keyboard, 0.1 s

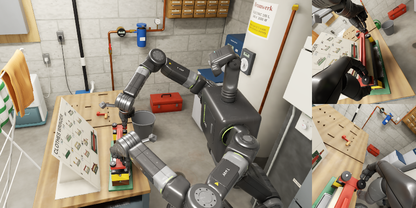R -143 725 945, 0 100 0, -6 0 100, 30, tips 14 25 125, 24 69 125, 6 70 125, -10 42 56, -22 42 51. L -109 727 676, 0 100 0, 46 0 -89, 28, tips 15 -25 124, 24 -68 125, 7 -68 125, -10 -43 56, -22 -42 51. Base. Camera 881, 2 54 84, 100 -3 0

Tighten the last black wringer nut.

R> q9 little 0 -1 2 L> q9 ring 1 2 3 little -1 0 2
